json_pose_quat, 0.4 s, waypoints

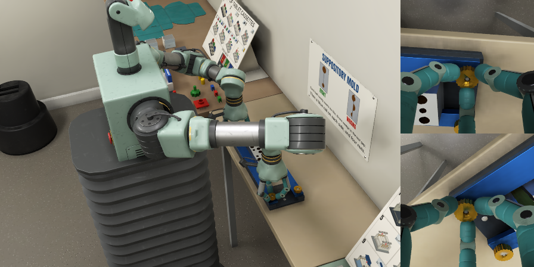R 374 -173 51, 0 0 -100, 91 41 0, 21, tips 0 -20 146, 15 9 146, -15 10 146. L 372 158 52, 0 0 -100, -56 83 0, 20, tips 0 18 146, 15 -9 146, -16 -10 146. Base. Camera -49 -1193 1164, 16 78 -61, 96 -28 -10
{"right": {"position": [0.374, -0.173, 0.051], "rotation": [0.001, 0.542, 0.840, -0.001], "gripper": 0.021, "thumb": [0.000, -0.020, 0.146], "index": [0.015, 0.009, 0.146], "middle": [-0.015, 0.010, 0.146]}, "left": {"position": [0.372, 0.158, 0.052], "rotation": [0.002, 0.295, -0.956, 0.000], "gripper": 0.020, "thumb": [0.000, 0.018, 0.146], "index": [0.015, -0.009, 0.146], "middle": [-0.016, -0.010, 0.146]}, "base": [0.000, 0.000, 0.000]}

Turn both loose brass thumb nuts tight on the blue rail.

{"right": {"rotation": [0.001, 0.880, 0.474, -0.001], "gripper": 0.005, "thumb": [0.000, -0.012, 0.143], "index": [0.006, 0.003, 0.142], "middle": [-0.006, 0.002, 0.142]}, "left": {"position": [0.372, 0.159, 0.051], "rotation": [0.002, -0.160, -0.987, -0.001], "gripper": 0.005, "thumb": [0.000, 0.012, 0.143], "index": [0.005, -0.004, 0.141], "middle": [-0.005, -0.003, 0.141]}}
